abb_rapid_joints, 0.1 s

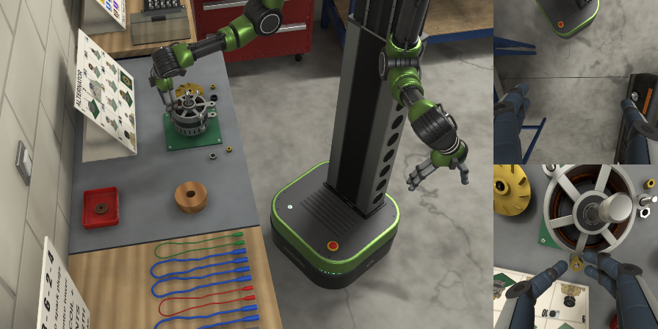R joints 13 14 73 -37 -85 -92, 527 -384 136, 0 5 -100, 14 99 5, 22, tips 0 -20 145, 12 19 147, -12 19 146. L joints 52 -14 124 -42 -106 -101, 198 481 256, 0 0 -100, -81 59 0, 126, tips 0 75 145, 12 -74 147, -12 -74 147. Torso joints 831. Base. Camera 1175 893 1439, -40 -52 -76, -77 63 -3
T_ROB_R: MoveAbsJ [13.0,13.9,73.2,-37.0,-84.8,-92.3], vmax, fine, tool0;
T_ROB_R: g_MoveTo 22.4;
T_ROB_R: Set_thumb [0.0,-20.2,145.0];
T_ROB_R: Set_index [11.5,19.1,146.9];
T_ROB_R: Set_middle [-11.5,19.5,146.5];
T_ROB_L: MoveAbsJ [51.6,-14.4,123.9,-41.8,-106.3,-101.1], vmax, fine, tool0;
T_ROB_L: g_MoveTo 126.1;
T_ROB_L: Set_thumb [0.0,75.2,145.4];
T_ROB_L: Set_index [11.5,-74.1,146.5];
T_ROB_L: Set_middle [-11.5,-74.1,146.5];
Set_torso [831.4];
Set_base [0.0,0.0,0.0];

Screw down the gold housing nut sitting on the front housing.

T_ROB_R: MoveAbsJ [14.3,9.2,79.3,-31.9,-68.5,-118.0], vmax, fine, tool0;
T_ROB_R: g_MoveTo 17.7;
T_ROB_R: Set_thumb [0.0,-17.1,146.0];
T_ROB_R: Set_index [11.5,14.1,146.9];
T_ROB_R: Set_middle [-11.5,15.5,146.5];
Set_base [-0.1,0.1,0.0];
